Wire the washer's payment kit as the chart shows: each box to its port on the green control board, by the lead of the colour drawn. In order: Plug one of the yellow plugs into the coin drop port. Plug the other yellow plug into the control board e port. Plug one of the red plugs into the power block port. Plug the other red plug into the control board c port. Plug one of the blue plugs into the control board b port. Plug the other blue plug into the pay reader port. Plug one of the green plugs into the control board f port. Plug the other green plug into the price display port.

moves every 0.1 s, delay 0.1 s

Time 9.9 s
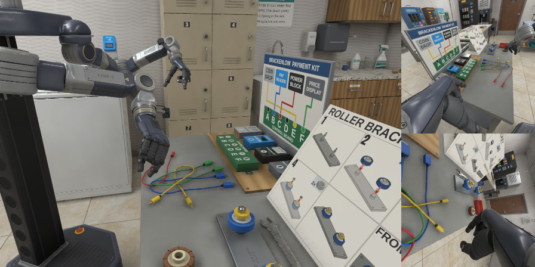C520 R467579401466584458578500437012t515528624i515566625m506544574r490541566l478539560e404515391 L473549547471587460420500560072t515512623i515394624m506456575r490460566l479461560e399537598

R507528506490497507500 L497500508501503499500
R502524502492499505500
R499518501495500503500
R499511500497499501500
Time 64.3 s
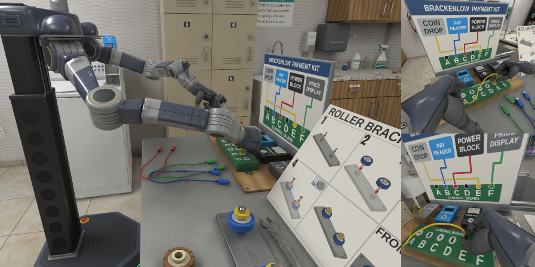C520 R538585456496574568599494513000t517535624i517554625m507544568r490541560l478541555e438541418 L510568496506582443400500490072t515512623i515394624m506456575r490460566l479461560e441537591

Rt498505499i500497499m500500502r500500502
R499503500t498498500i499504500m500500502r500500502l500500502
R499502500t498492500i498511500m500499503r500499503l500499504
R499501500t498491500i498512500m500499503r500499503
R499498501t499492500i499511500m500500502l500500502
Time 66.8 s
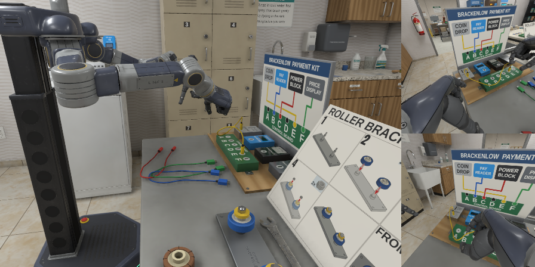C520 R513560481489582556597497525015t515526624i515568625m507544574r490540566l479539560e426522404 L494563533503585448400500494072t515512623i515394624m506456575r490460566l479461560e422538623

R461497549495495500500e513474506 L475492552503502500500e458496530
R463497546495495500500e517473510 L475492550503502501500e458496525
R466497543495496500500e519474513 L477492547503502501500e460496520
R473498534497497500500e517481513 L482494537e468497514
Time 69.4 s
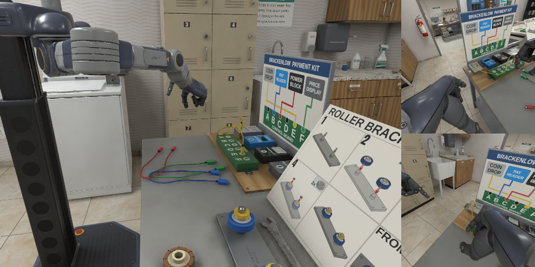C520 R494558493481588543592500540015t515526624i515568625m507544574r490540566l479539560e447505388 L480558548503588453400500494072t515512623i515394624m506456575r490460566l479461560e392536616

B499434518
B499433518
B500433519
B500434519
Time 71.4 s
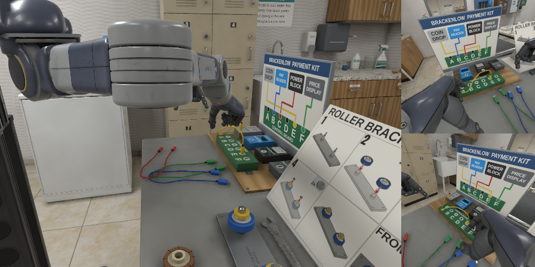C520 R515558436475588540584500554015t515526624i515568625m507544574r490540566l479539560e485505326 L493558489510588454402500479072t515512623i515394624m506456575r490460566l479461560e394536542

hold
R500499494 L497501499503501501500t500494502i500506502
R502498486500499500500 L494503498506503501500t500488501i500511501
R504496475500498500500 L489506495511505502500i500512501
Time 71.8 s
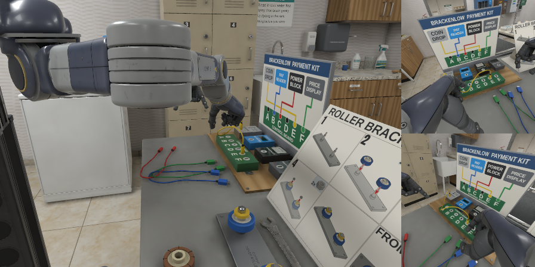C520 R515558436475588540584500554015t515526624i515568625m507544574r490540566l479539560e484505325 L492559489509589456402500479070t515511623i515396624m506456575r490460566l479461560e395535543

R507495466500497500500 L484510494516506503500t500489500i500511500
R509494457500497500500e472513473 L481512493520508503500t500489500i500512500
R510494451500496500500e470515474 L478515493523509503500t500488500i500512500
R510493448500496500500e470517479 L477516492524510502500t500488500i500511500
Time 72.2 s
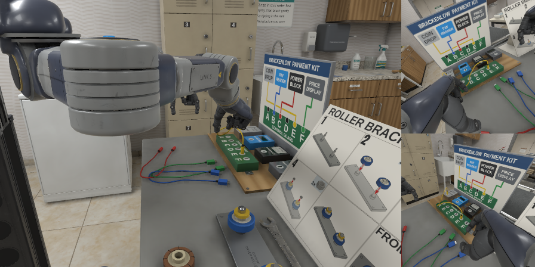C520 R518556421473588539582500557015t515526624i515568625m507544574r490540566l479539560e475509316 L486563488503597476401500488046t515496625i515413626m506456575r490460566l479461560e396530544

R510493448500496500500e471518482 L476517491524510502500t500490500i500512500
R510493448500496500500e476513487 L476517492524510501500t500490500i500512500
R511494448499495500500e482510491 L476518492524510500500t500491500i500507500
R511493448499495500500e486508494 L475518493525510499500t500491500i500506500
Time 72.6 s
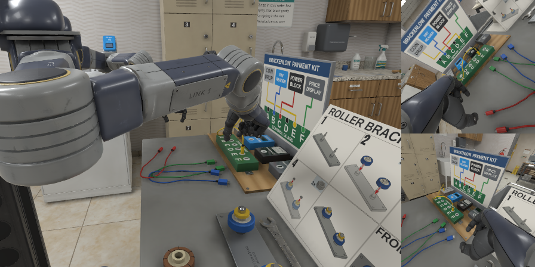C520 R522554398471588538579499561015t515526624i515568625m507544574r490540566l479539560e461516307 L476571486501599512400500504025t515482625i516428626m506456575r490460566l479461560e402523544

R510492449500496500500e488504495 L475518493525510498500t500498499i500506499m500500499l500500499
R509494453500497500500e492503497 L477519493523509497500t501488497i502516496m500500497r500499498l500500498
R508494458499497500500e497502499 L479521494521508496500t500498499i500503499m500501500r500499500l501500500
R506495468499497500500e500499500 L483523495519507496500t500491498i500506498m500500499r500500499l501500499
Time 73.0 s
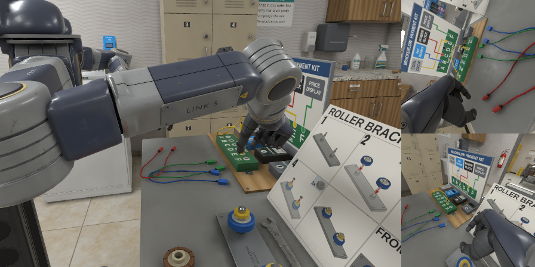C520 R526551376469588536575499566015t515526624i515568625m507544574r490540566l479539560e455519305 L466579484509588547402500518011t515473624i516438624m506456573r490460565l478461559e416522541

R504497478e501497500 L488526496517505497500t499503501i498492502m500500502r500500501l500500501
R502498489500499500500 L493525498513502497500t500500501i500499501m500499500
R500499496 L496522499510501498500t500505502i499493502m500500501
L498516499507500499500
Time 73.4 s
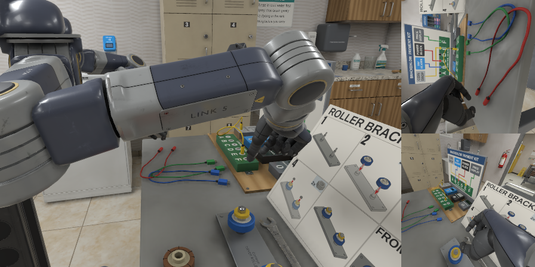C520 R529550365468588535574499568015t515526624i515568625m507544574r490540566l479539560e455518305 L461589483518573566403500526008t515470623i516437625m506456574r490460566l479461559e430529532

L498510500504500499500
L499505500
hold
hold
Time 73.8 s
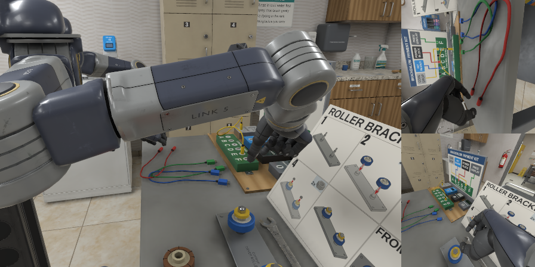C520 R529550365468588535573500568015t515526624i515568625m507544574r490540566l479539560e455519305 L461594483519568571403500526013t515473625i515434626m506456574r490459566l478461560e433534528

hold
L498505501501499498500
L498510501503499496500
L499513501503500496500
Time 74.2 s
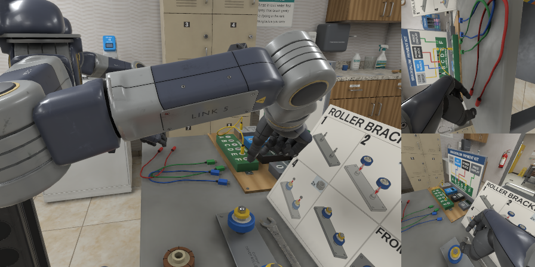C520 R529550365468588535573500568015t515526624i515568625m507544574r490540566l479539560e455518305 L461595483520567572403501525013t515473625i515434626m506456574r490459566l478461560e434535527

L499514500502500497500
L499512500
L499509501
Lt501500500
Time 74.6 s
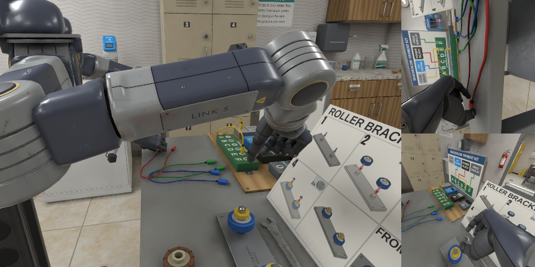C520 R529550365468588535573500568015t515526624i515568625m507544574r490540566l479539560e455518305 L461600483522564574403504525013t513473624i515434626m506456574r490459566l478461560e435539524

hold
L499503502t504500500
hold
Lt504495500i501505500
Lt503495500
Li501506500
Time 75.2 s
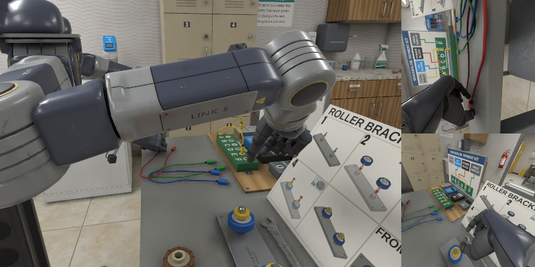C520 R528550365468588535573500568015t515526624i515568625m507544574r490540566l479539560e455518305 L461601483522564574403505525012t512472624i515434626m506456574r490459566l478461560e434539524

Lt503494500i501508499
Li501508499
Lt502495500i501509499
Lt502494500i501509499
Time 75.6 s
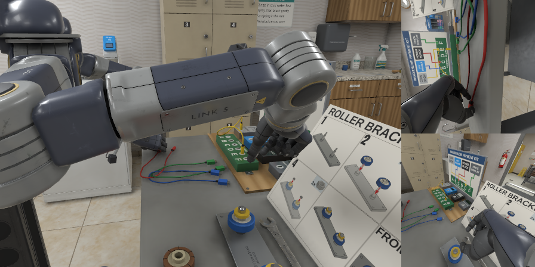C520 R529550365468588535573500568015t515526624i515568625m507544574r490540566l479539560e455518305 L461601483523564574403505525006t513468625i515437627m506457574r490459566l478461560e435539524

Lt502494500i501510499
Lt502494500i502511499
Li502511498
Lt502494498i502512496
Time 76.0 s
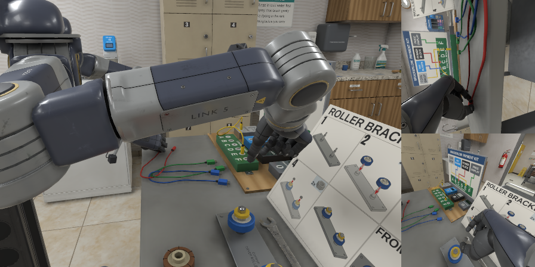C520 R529550365468588535573500568015t515526624i515568625m507544574r490540566l479539560e455518305 L461600483523564574403505526000t513463625i515439628m506457574r490459566l478461560e435539524

Lt503489496i503517494m500500497r500500497l501500497
Lt504485494i504522492
Lt503486495m500500497r500500497
Lm500500497r500500497l501500497
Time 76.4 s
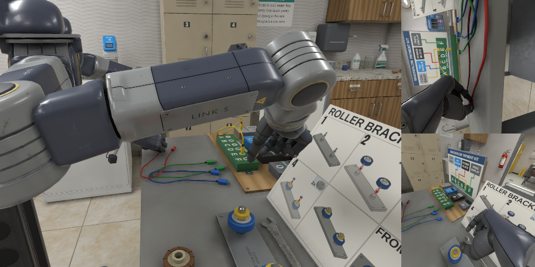C520 R529550365468588535573500568015t515526624i515568625m507544574r490540566l479539560e455518305 L462600483523564574403506526000t514461624i515440627m506456571r490460563l479461557e435539524

Lm500500497
Lm500500497r500500497
Lm500500497r500500497l500500498
L496502502
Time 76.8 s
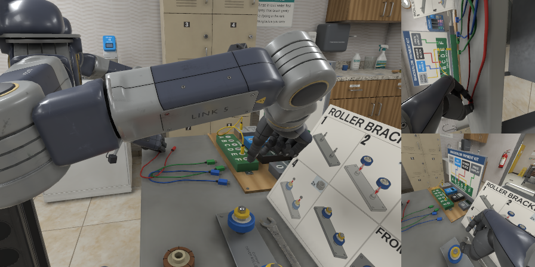C520 R529550365468588535573500568015t515526624i515568625m507544574r490540566l479539560e455518305 L462600483523564574403506526000t514461624i515440627m506456568r491460560l479461554e435539524

L496500503m500500497r500499497l500499498
L497495504498500502500
L497489504495500502500m500500497l500499499
L499482503490500502500t501487496i502517494m500499498r499499499l500499499
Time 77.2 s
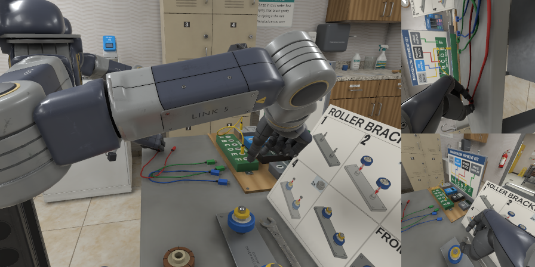C520 R529550365468588535573500568015t515526624i515568625m507544574r490540566l479539560e455519305 L461599484522566572403504525000t514463625i516442627m506456565r491459557l479460552e434538525

L499478502486499503500t501491497i501512496m500499498e481472524
L500476498481499504500t501493498i501511497m500499500r499498500l500499500e473469526
L501476493478499504500t501491497m500500501r500499500e468471524
L502478484478499504500t501490497r500500501l500500501
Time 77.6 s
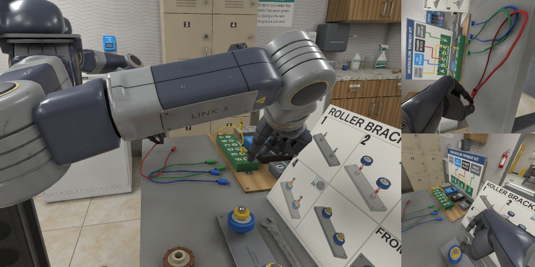C520 R529550365468588535573500568015t515526624i515568625m507544574r490540566l479539560e455518305 L461590483517582555403505523001t514464625i516442627m506455563r490458557l478459551e426527535

L503481476479498504500i502510497
L503485469481497504500m500500501
L503487463483496504500e514515491
L504488460483496503500e519518486
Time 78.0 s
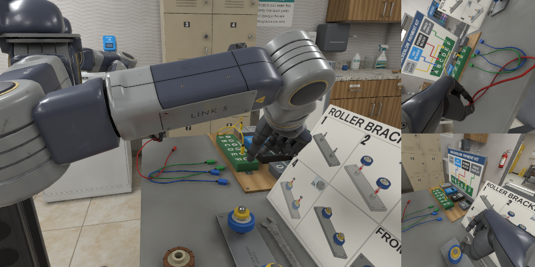C520 R528550365468588535573500568015t515526624i515568625m507544574r490540566l479539560e455518305 L462583470509595528402504518000t514464625i516442627m506455564r490458558l478459552e419525539

L504488460483496503500e518520485
L503488461483497503500e516520483
L502488461483497503500e516519483
L503487462484496503500e517518483
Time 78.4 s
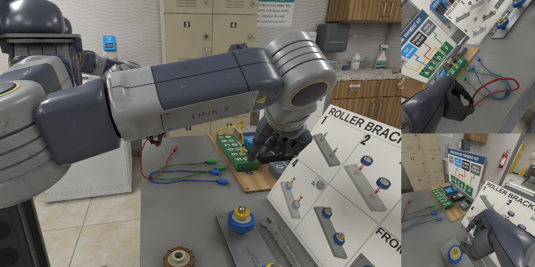C520 R529550365468588535573500568015t515526624i515568625m507544574r490540566l479539560e455518305 L463578451503600504401502512000t514464625i516442627m506455565r490458558l478459552e427533532

L504486464484496503500i501511497e516515480
L505482468485496502500i501510497
L506478472486496501500
L507473476488495500500
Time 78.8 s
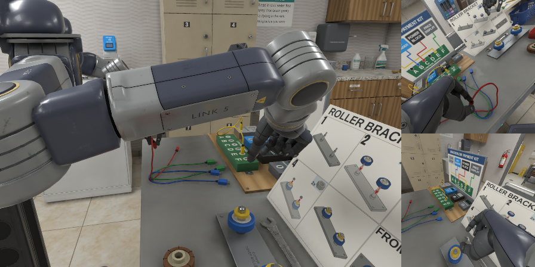C520 R529550365468588535573500568015t515526624i515568625m507544574r490540566l479539560e455518305 L465571435499598481400500505000t514464625i516442627m506455565r490458558l478459552e434540524

L508470478489495499500
L509469479489495499500e517496484
L509469480489495500500e517493485
L508469481489495499500e516493485
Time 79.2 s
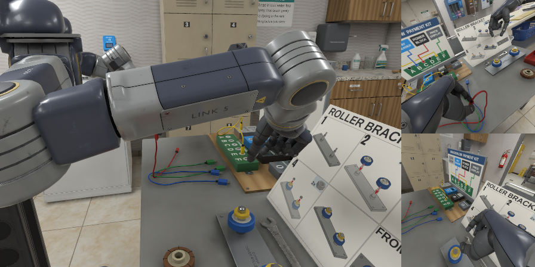C520 R529550365468588535573500568015t515526624i515568625m507544574r490540566l479539560e455518305 L469558424501593465400500498001t514464625i516442627m506455565r490458558l478459552e442540516

L507469483489495499500
L506470487490495499500
L504471492492496499500
L502472497493498499500
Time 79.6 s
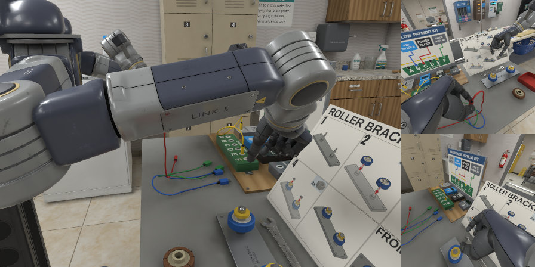C520 R529550365468588535573500568015t515526624i515568625m507544574r490540566l479539560e455518305 L473544417504587451400499490001t514464625i516442627m506455565r490458558l478459552e448537509

L501473502494498499500e503491500
L501474505495498499500e502490503
L500474505495498499500e503491501
L500474505495499499500e502492502
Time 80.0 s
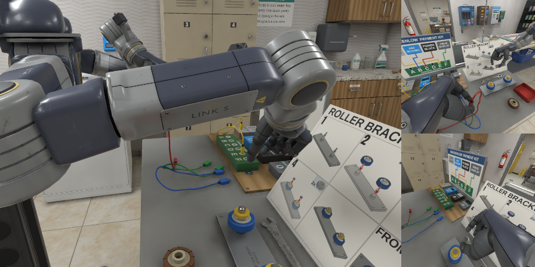C520 R529550365468588535573500568015t515526624i515568625m507544574r490540566l479539560e455518305 L474532417507582444401500487001t514464625i516442627m506455565r490458558l478459552e450533508

L500474505495499499500
L500476505495499499500
L499480504496499499500
L499486503497499499500
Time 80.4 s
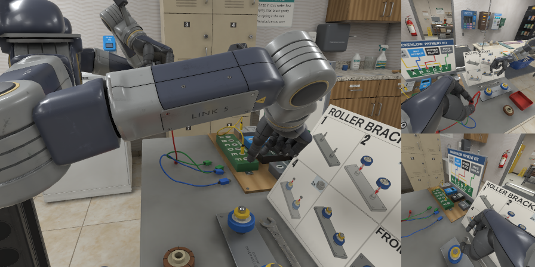C520 R529550365468588535573500568015t515526624i515568625m507544574r490540566l479539560e455518305 L475522419509578438401500486001t514464625i516442627m506455565r490458558l478459552e451530509

L499491502
hold
L499498501
hold
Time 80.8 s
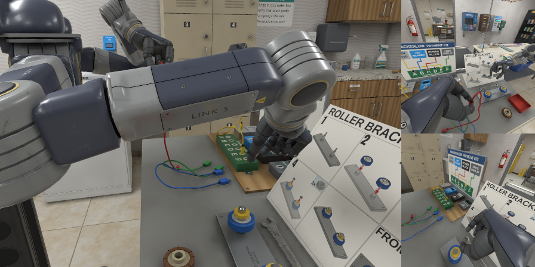C520 R529550365468588535573500568015t515526624i515568625m507544574r490540566l479539560e455518305 L475518419510577437401500485001t514464625i516442627m506455565r490458558l478459552e451528508

hold
hold
hold
L499497501499500500500
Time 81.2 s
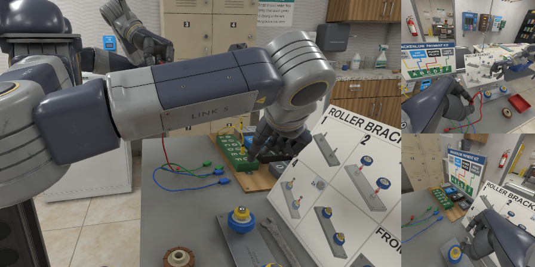C520 R529550365468588535573500568015t515526624i515568625m507544574r490540566l479539560e455518305 L475518420510577437401500485001t514464625i516442627m506455565r490458558l478459552e451528508

L499494502
L500490504498499499500
L501486505498499499500
L502481506497500499500
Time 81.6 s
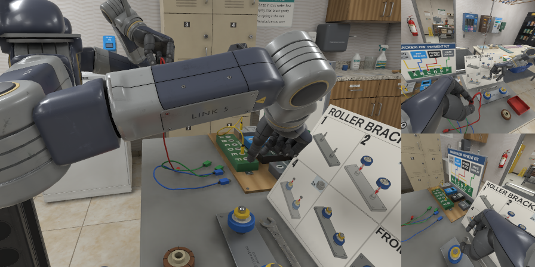C520 R529550365468588535573500568015t515526624i515568625m507544574r490540566l479539560e455518305 L476515420510575435401500484001t514464625i516442627m506455565r490458558l478459552e452528509

L502478507496500499500e499491504
L502477508496499499500
L502477508496499499500
L502477508496500499500
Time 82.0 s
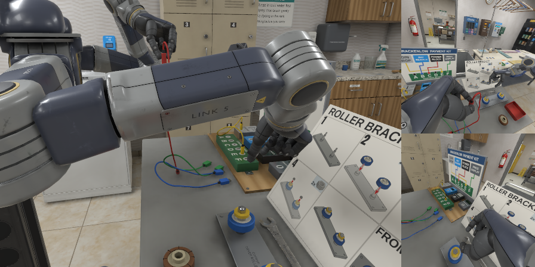C520 R529550365468588535573500568015t515526624i515568625m507544574r490540566l479539560e455518305 L477506423512572431401500483001t514464625i516442627m506455565r490458558l478459552e452524510

L502476508496500499500
L502477508496499499500
L501477508497499499500
L500477508497500499500
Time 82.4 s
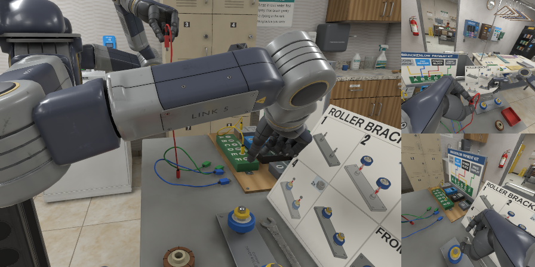C520 R529550365468588535573500568015t515526624i515568625m507544574r490540566l479539560e455518305 L479496426513568428402500483001t514464625i516442627m506455565r490458558l478459552e452521510

L500476509496500499500
L500477509497499500500
L499478509497499500500e499488503
L499480508497499499500e498491505
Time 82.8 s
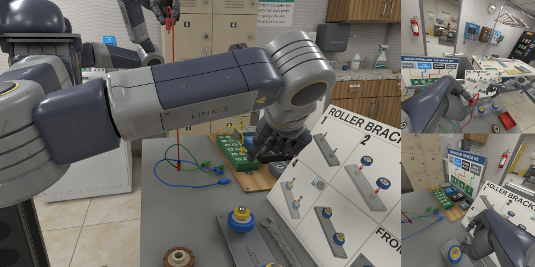C520 R529550365468588535573500568015t515526624i515568625m507544574r490540566l479539560e455518305 L480485430514564425402500482001t514464625i516442627m506455565r490458558l478459552e452516511

L499483507
L499489504498500499500
L499493503
L499496502
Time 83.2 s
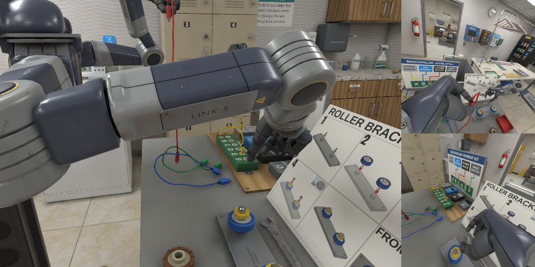C520 R529550365468588535573500568015t515526624i515568625m507544574r490540566l479539560e455518305 L480479432515562423402500481001t514464625i516442627m506455565r490458558l478459552e452512512

hold
hold
hold
hold
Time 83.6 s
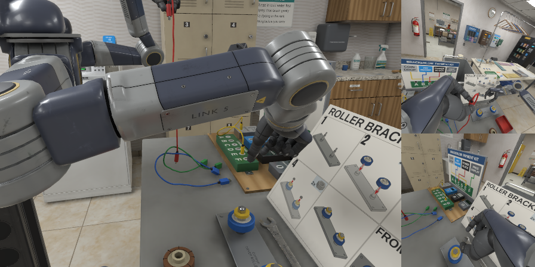C520 R529550365468588535573500568015t515526624i515568625m507544574r490540566l479539560e455518305 L480479432515561423402500481001t514464625i516442627m506455565r490458558l478459552e452512512

hold
hold
hold
hold
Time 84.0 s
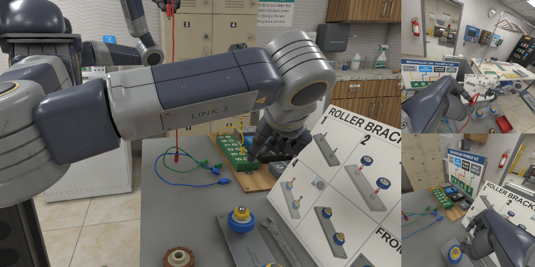C520 R529550365468588535573500568015t515526624i515568625m507544574r490540566l479539560e455518305 L480479432515561423402500481001t514464625i516442627m506455565r490458558l478459552e452512512

hold
hold
hold
hold
hold
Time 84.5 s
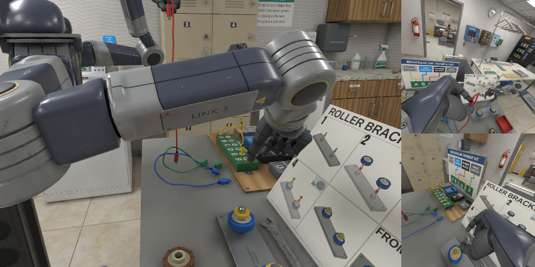C520 R529550365468588535573500568015t515526624i515568625m507544574r490540566l479539560e455518305 L480479432515561423402500481001t514464625i516442627m506455565r490458558l478459552e452512512

hold
hold
hold
hold
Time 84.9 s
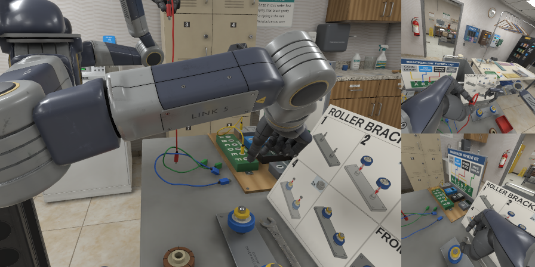C520 R529550365468588535573500568015t515526624i515568625m507544574r490540566l479539560e455518305 L480479432515561423402500481001t514464625i516442627m506455565r490458558l478459552e452512512

L497499505e497499505
L496499510e493499512
L495499517500500500500e488500518
L494499523e486503518
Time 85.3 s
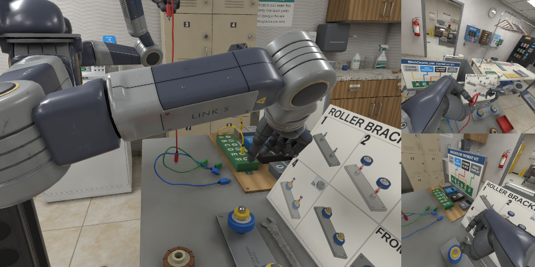C520 R529550365468588535573500568015t515526624i515568625m507544574r490540566l479539560e455518305 L480479435515562423402500481001t514464625i516442627m506455565r490458558l478459552e450511514

L493499530e486507516
L493499535e480509522
L493498537e475506525
L492498537e476507522
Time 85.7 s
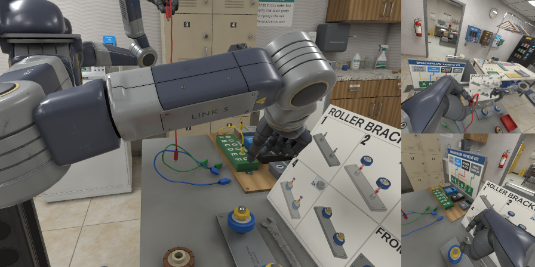C520 R529550365468588535573500568015t515526624i515568625m507544574r490540566l479539560e455519305 L478478448515562423402500481001t514464625i516442627m506455565r490458558l478459552e443514523

L492499532e478506518
L494499525e478503517
L496499518e484500511
L497499512
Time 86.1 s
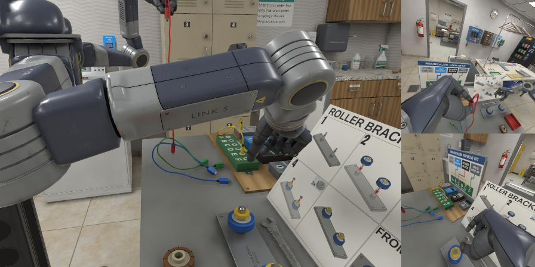C520 R529550365468588535573500568015t515526624i515568625m507544574r490540566l479539560e455519305 L476478461515561423402500481001t514464625i516442627m506455565r490458558l478459552e433516532

L497499506
hold
hold
hold
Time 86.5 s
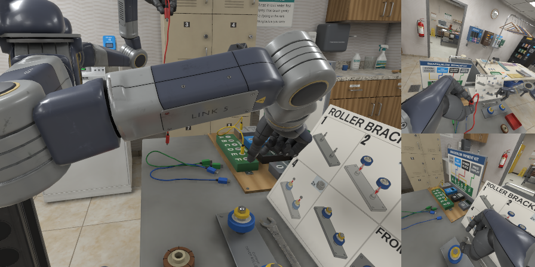C520 R529550365468588535573500568015t515526624i515568625m507544574r490540566l479539560e455518305 L476478463515562423402500481001t514464625i516442627m506455565r490458558l478459552e431516533

hold
hold
hold
hold
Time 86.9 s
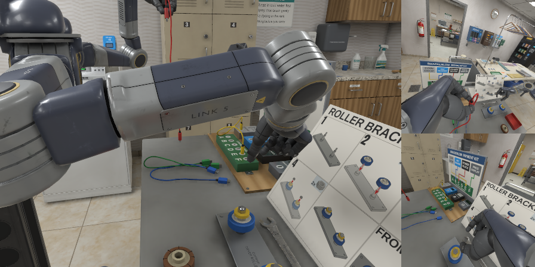C520 R529550365468588535573500568015t515526624i515568625m507544574r490540566l479539560e455518305 L475478463515562423402500481001t514464625i516442627m506455565r490458558l478459552e431516533

hold
hold
hold
hold
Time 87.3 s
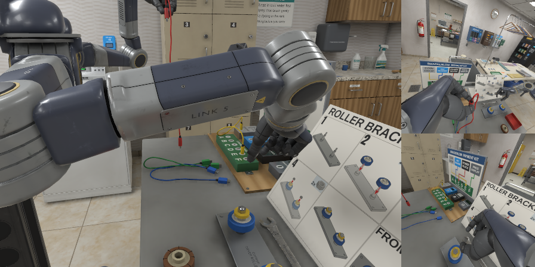C520 R529550365468588535573500568015t515526624i515568625m507544574r490540566l479539560e455518305 L476478463515562423402500481001t514464625i516442627m506455565r490458558l478459552e431516533

hold
hold
hold
hold
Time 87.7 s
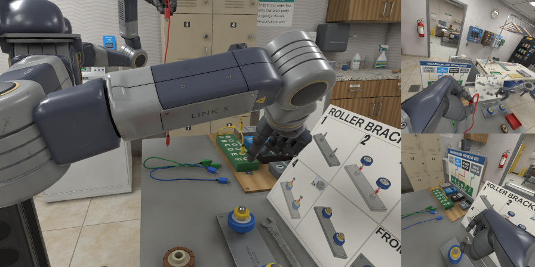C520 R529550365468588535573500568015t515526624i515568625m507544574r490540566l479539560e455518305 L476478463515562423402500481001t514464625i516442627m506455565r490458558l478459552e431516533

hold
hold
hold
hold
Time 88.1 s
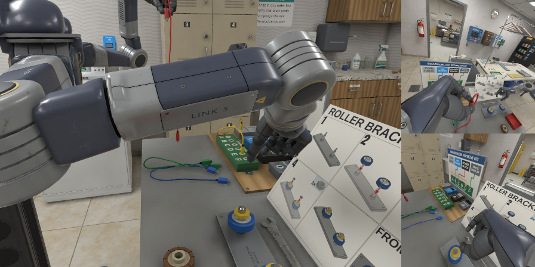C520 R529550365468588535573500568015t515526624i515568625m507544574r490540566l479539560e455518305 L476478463515562423402500481001t514464625i516442627m506455565r490458558l478459552e431516533

hold
hold
hold
hold
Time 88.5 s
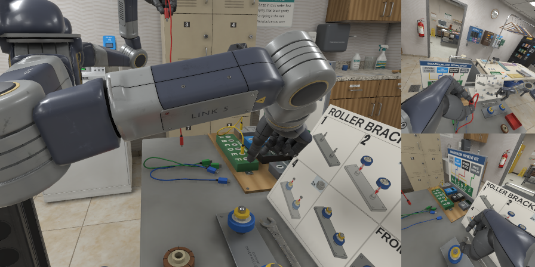C520 R529550365468588535573500568015t515526624i515568625m507544574r490540566l479539560e455518305 L476478463515562423402500481001t514464625i516442627m506455565r490458558l478459552e431516533

hold
hold
hold
hold
